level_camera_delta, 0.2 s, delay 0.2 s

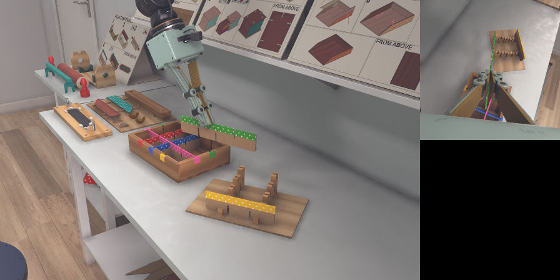R -15 420 1076, 38 88 -28, -61 2 -79, 3. Camera 584, 0 41 91, 100 1 0

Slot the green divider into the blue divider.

R438504598501520503497
